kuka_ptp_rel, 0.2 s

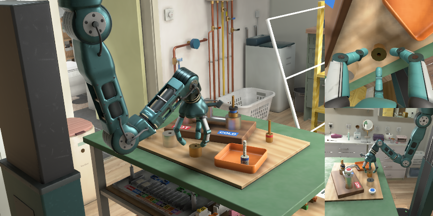R joints 14 4 122 24 -93 149, 428 -37 70, 0 0 -100, -90 -44 0, 60, tips 0 -38 153, 33 19 152, -33 19 152. Torso joints 757. Base. Camera -512 -925 631, 63 70 -32, 73 -68 -6

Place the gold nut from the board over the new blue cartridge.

PTP_REL {A1 -0.01, A2 -0.93, A3 -1.86, A4 -0.04, A5 2.54, A6 -1.13}
GRIP(60.2)
